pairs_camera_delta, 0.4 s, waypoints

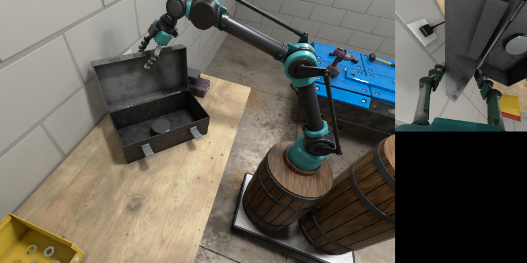R -227 -315 922, -62 52 58, 43 85 -30, 71. Camera 824, 8 -64 -76

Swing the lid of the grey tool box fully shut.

position x=+37 y=+43 z=-59 rotation rx=+11.2 ry=+3.4 rz=+1.4 grip=-1
